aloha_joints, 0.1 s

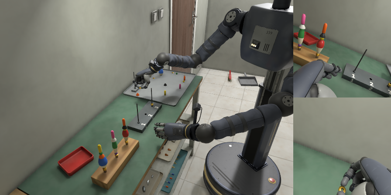R joints 29 24 -15 92 0 -81 75, 649 -329 131, 32 18 -93, 56 -83 4, 3, tips 18 33 106, 18 59 108, 6 43 68, -10 41 60, -21 40 55. L joints 55 15 -57 40 121 -50 -19, 665 14 111, -30 -79 -54, -92 38 -4, 96, tips 15 12 123, 21 -106 124, 4 -106 125, -12 -107 122, -28 -104 102. Torso joints 804. Base. Camera 1077 660 755, -36 -76 -54, -89 46 -5
[0.961, 0.268, -0.987, 0.697, 2.106, -0.864, -0.327, 1.00, 0.015, 0.012, 0.123, 0.021, -0.106, 0.124, 0.004, -0.106, 0.125, -0.012, -0.107, 0.122, -0.028, -0.104, 0.102, 0.499, 0.422, -0.268, 1.603, 0.000, -1.417, 1.308, 0.03, 0.018, 0.033, 0.106, 0.018, 0.059, 0.108, 0.006, 0.043, 0.068, -0.010, 0.041, 0.060, -0.021, 0.040, 0.055, 0.804, 0.000, 0.000, 0.000]

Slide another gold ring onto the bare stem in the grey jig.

[0.961, 0.267, -0.987, 0.697, 2.106, -0.864, -0.327, 1.00, 0.015, 0.012, 0.123, 0.021, -0.106, 0.124, 0.004, -0.106, 0.125, -0.012, -0.107, 0.122, -0.028, -0.104, 0.102, 0.562, 0.412, -0.298, 1.563, 0.093, -1.362, 1.188, 0.00, 0.018, 0.036, 0.104, 0.019, 0.055, 0.107, 0.006, 0.044, 0.067, -0.010, 0.042, 0.059, -0.021, 0.040, 0.054, 0.804, 0.000, 0.000, 0.000]
